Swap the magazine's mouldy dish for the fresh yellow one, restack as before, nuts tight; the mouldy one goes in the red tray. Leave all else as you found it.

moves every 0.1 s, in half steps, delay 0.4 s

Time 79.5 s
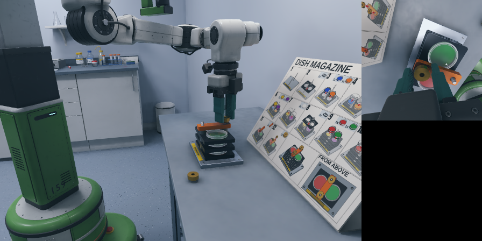C519 R531562418500600500417500445035e508505497

R500500500500618500500
R500500500500618500500e500502500
R499498501500618500500
R500500500500618500500e500500500
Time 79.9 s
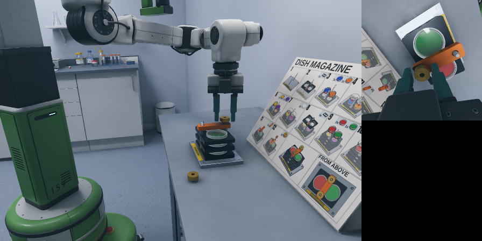C519 R531562418500600500404500528035e508505497

R500500500500618500500
R499500499500618500500
R500498500500616500500e499508501
R500498500500594500482
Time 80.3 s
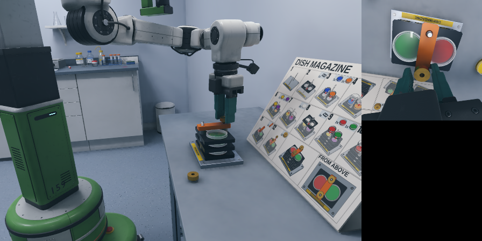C519 R531562418500600500461500592035e508505497

R500500500500556500500
R499500501500526500500
R500500500
hold
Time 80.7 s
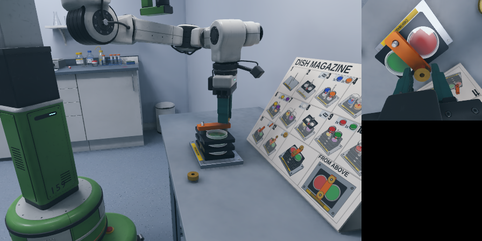C519 R531562418500600500546500589035e508505497

hold
hold
hold
hold
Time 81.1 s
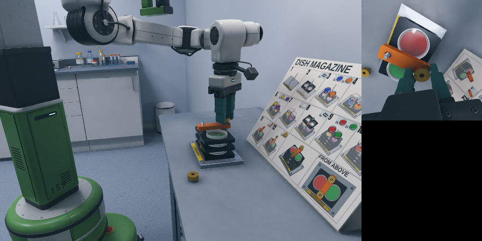C519 R531562418500600500568500573027e508506497

R500498500500450500500
R500498500500400500500
R500498500499382499500
R500498500499382499500e496516499
R500498500500382500500
R500498500500380500500
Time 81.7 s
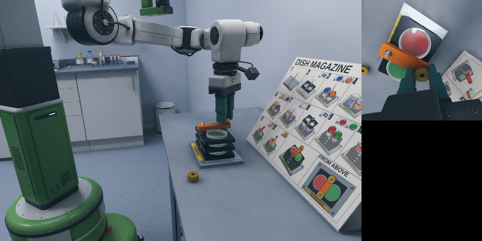C519 R531562418500600500557500582026e508506497

R500498500500380500500
R500498500500380500500e497522494
R500498500500382500500
R500498500500382500500
